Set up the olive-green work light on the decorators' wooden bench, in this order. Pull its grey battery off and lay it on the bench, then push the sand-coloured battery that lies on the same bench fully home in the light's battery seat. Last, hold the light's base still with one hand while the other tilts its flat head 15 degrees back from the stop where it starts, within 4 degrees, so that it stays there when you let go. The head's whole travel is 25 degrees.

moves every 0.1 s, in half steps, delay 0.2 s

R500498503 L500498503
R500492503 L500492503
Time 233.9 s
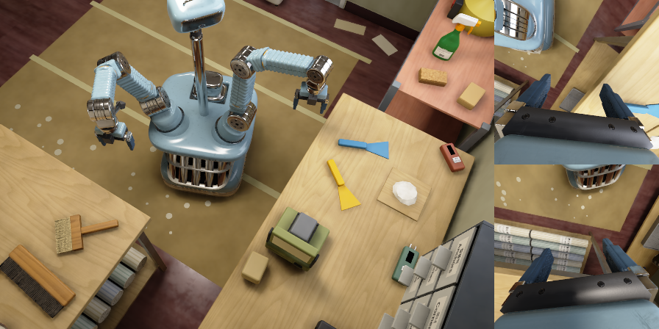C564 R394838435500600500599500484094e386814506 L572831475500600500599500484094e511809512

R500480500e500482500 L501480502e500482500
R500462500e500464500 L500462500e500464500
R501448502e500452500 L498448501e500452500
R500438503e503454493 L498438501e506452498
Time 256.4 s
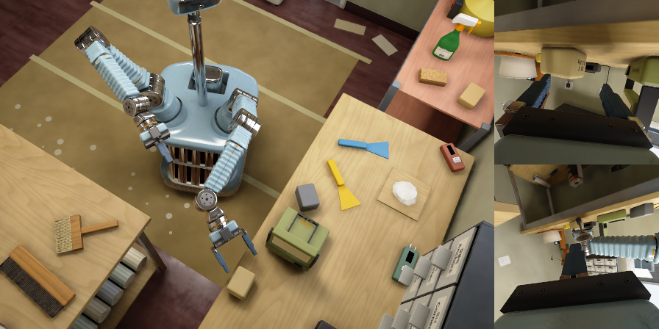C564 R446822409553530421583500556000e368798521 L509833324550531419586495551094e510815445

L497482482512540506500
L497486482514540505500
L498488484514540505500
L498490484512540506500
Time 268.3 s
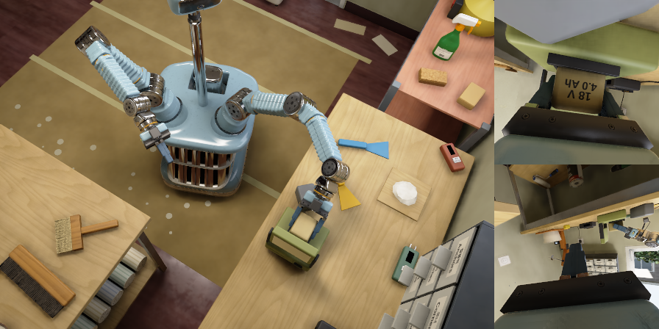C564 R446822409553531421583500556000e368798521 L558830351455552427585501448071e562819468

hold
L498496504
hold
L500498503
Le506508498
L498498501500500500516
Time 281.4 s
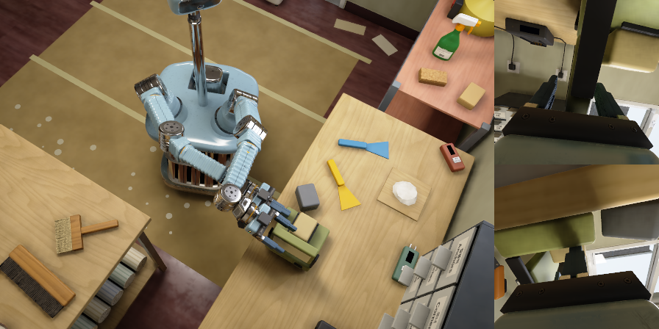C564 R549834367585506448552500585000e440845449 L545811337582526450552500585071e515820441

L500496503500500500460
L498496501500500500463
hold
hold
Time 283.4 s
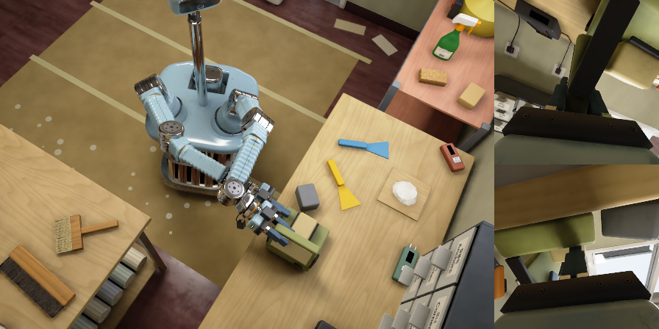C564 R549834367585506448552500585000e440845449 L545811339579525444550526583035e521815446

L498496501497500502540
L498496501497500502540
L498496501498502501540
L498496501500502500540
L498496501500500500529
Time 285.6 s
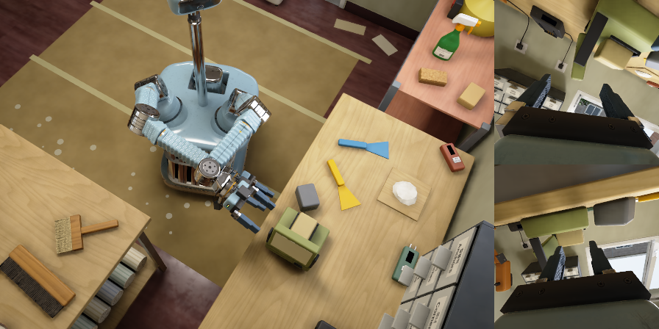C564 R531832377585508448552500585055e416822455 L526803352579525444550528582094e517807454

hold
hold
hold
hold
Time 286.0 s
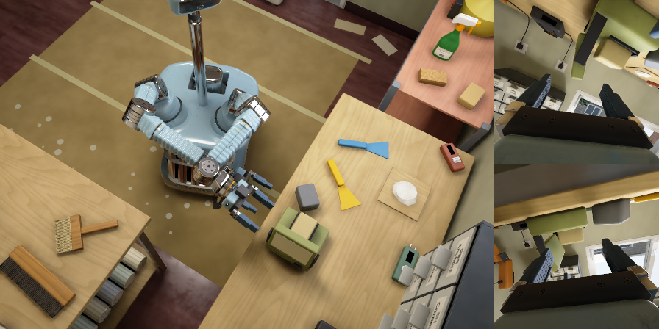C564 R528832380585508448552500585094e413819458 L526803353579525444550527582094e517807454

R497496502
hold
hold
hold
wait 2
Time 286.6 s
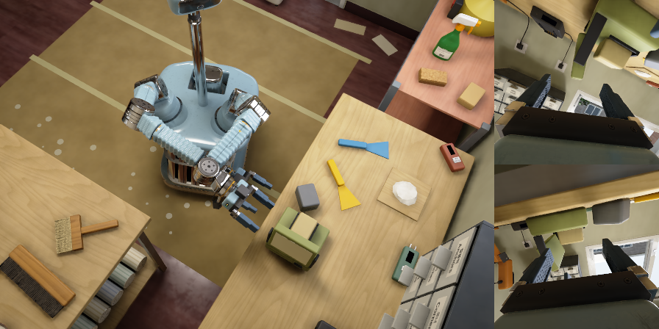C564 R527831380585508448552500585094e413819457 L526803353579525444550527582094e517807454

hold
hold
hold
hold
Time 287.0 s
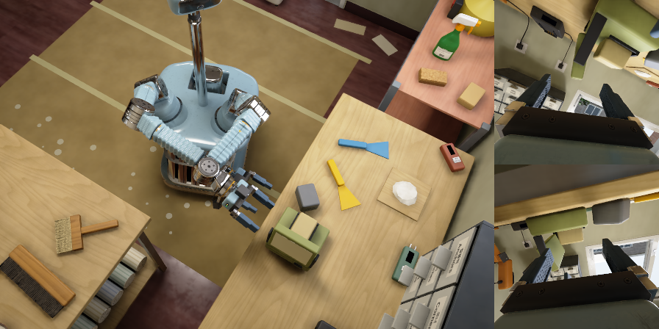C564 R527831380585508448552500585094e413819457 L526803353579525444550527582094e517807454

hold
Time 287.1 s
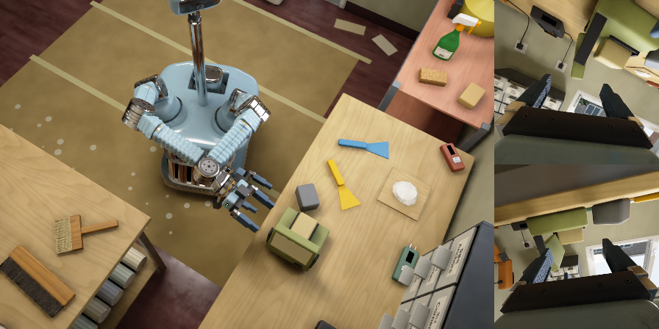C564 R527831380585508448552500585094e413819457 L526803353579525444550527582094e517807454

hold
hold
hold
hold
hold
hold
hold
hold
hold
hold
hold
hold
hold
hold
hold
hold
hold
hold
hold
hold
hold
hold
R500496503
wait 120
done
